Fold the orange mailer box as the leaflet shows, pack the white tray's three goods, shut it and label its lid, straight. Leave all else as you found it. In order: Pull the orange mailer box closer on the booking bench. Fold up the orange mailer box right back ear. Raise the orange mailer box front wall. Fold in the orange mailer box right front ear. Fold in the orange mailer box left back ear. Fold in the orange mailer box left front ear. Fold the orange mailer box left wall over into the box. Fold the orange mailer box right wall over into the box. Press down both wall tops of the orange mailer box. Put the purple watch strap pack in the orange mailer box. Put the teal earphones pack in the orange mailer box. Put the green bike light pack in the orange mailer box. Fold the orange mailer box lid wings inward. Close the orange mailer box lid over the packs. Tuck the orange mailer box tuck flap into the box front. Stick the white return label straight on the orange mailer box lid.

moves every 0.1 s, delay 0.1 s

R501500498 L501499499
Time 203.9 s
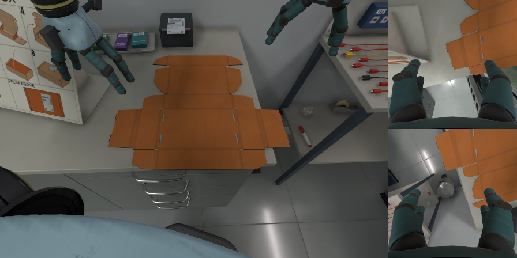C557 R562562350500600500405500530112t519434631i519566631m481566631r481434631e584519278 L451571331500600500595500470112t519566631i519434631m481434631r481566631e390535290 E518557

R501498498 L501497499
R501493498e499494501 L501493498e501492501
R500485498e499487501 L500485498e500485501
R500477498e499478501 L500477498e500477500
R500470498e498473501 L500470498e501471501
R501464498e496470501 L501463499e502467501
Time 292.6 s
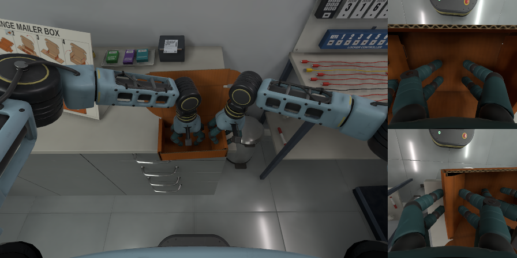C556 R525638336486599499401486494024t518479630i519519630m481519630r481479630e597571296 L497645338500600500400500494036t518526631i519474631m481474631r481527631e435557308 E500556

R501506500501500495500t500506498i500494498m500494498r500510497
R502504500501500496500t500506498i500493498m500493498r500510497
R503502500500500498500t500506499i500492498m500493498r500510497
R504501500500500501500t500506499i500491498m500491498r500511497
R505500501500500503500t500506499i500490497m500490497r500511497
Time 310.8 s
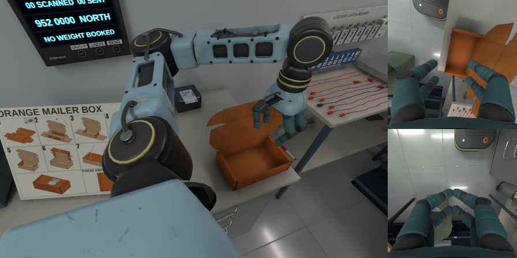C546 R610616205500600500466500594000t519494630i519508631m481507631r481494630e579562135 L551587340502600501443500582054t519535631i519465631m481465631r481535631e478550358 E571546

L449469545501479501500
L448476543501480501500
Rt500502499e501500501 L446488542501479500500e459507484
L443501542501479500500e453504479
Re501498501 L440511542502479501500e448496473
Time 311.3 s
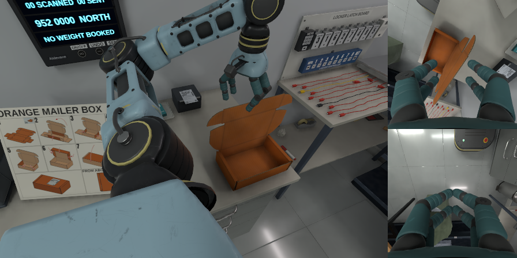C546 R610616205500600500466500594000t519494630i519508631m481507631r481494630e579562135 L532576358501600502423500563054t519535631i519465631m481465631r481535631e462554354 E571546

L438517542502479501500e448489467
L437520542502478501500e451479464
L437521542502478501500e457473463
L437520542502479501500e465476466
L438520542503479500500
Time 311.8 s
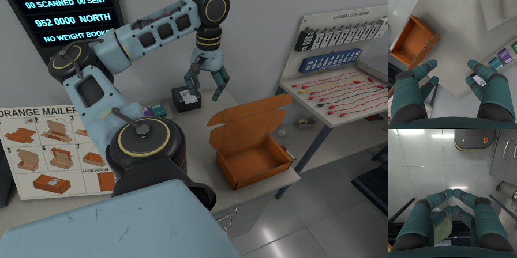C546 R610616205500600500466500594000t519495630i519508631m481507631r481494630e579562135 L509583374501600502408500539054t519535631i519465631m481465631r481535631e442550342 E571546

L438522542503479500500
L438526541502478500500
L439529539502478500500
L439532538502478500500
L440534537502479500500
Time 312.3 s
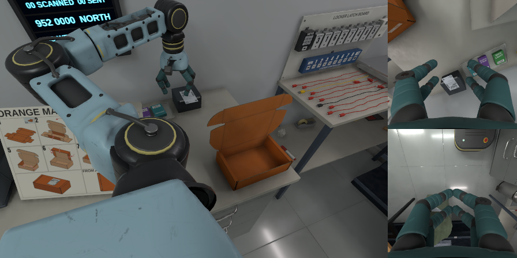C546 R611616205500600500466500594000t519495630i519508631m481507631r481494630e579562135 L486592391500600504401499511054t519535631i519465631m481465631r481535631e434546332 E571546

L441535537502479500500
L441536537502479501500
L441536537501479501500
L442537537501479501500e510514513
L443536536502479500500
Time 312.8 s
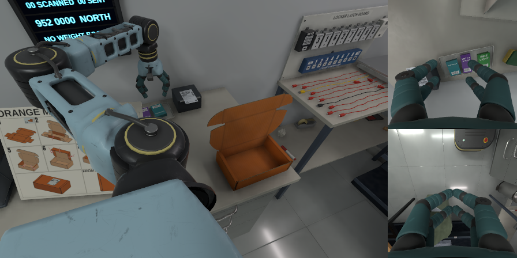C546 R611616205500600500466500594000t519495630i519508631m481507631r481494630e579562135 L463606406499600505402500482054t519535631i519465631m481465631r481535631e434548332 E571546

L456527527502483500500
L473516516
hold
hold
hold
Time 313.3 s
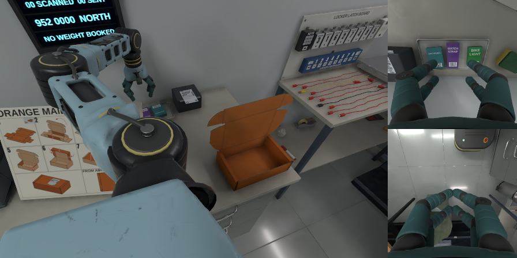C546 R611616205500600500466500594000t519495630i519508631m481507631r481494630e580562135 L447615416498600506407500463054t519535631i519465631m481465631r481535631e438552337 E571546

Ri500497498
hold
hold
hold
Rt500501500 L501499498
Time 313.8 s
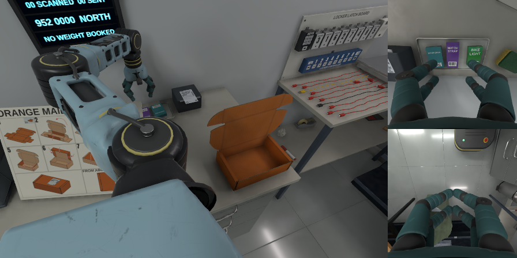C546 R611616205500600500466500594000t519495630i519508631m481507631r481494630e579562135 L447616416498600506407500463054t519535631i519465631m481465631r481535631e438552337 E571546

hold
hold
hold
hold
Le501492500
Le503484502
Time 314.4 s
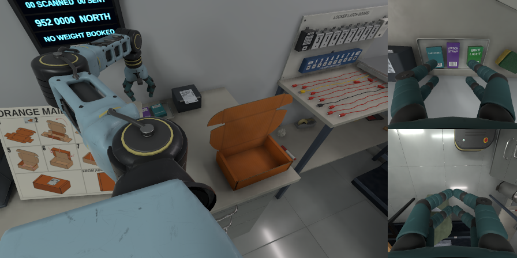C546 R611616205500600500466500594000t519495630i519508630m481507631r481494630e579562135 L448616416498600506407500463054t519535631i519465631m481465631r481535631e438552337 E571546

Le506476504
Le508473504
Le510473506
Ri500496498 Le511474505
hold
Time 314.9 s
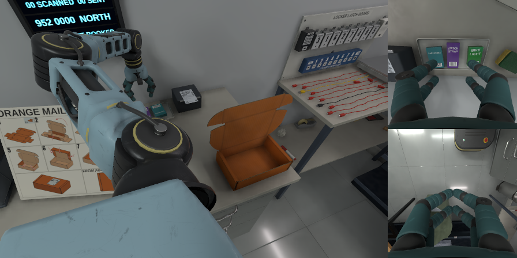C546 R611616205500600500466500594000t519495630i519508630m481507631r481494630e579562135 L448616416498600506407500463054t519535631i519465631m481465631r481535631e440544338 E571546

Rt500502499
Ri500496499
hold
hold
L497518498499500500500i500499500
L496537497498500499500
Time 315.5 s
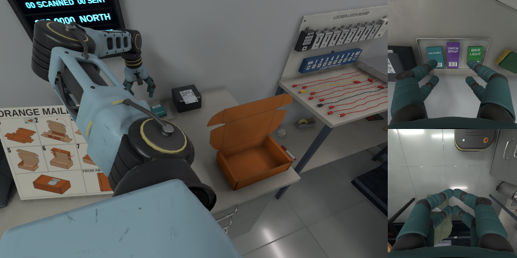C546 R611616205500600500466500594000t519495630i519508631m481507631r481494630e579562135 L448616416498600506407500463054t519535631i519465631m481465631r481535631e442540339 E571546

L494553497497500499500
L494558497497500499500
L495555498
L497549498
L498537498
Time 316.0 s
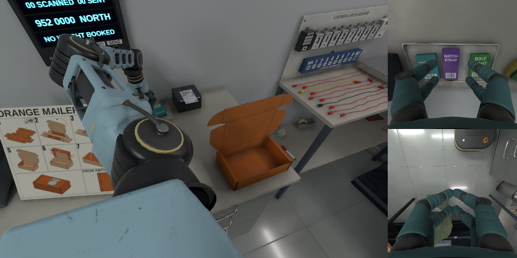C546 R611616205500600500466500594000t519495630i519508631m481507631r481494630e579562135 L446634415499600503407500463055t519535631i519465631m481465631r481535631e445548343 E571546

L499526498
L499518498
L498514499
L498509499
L499505499
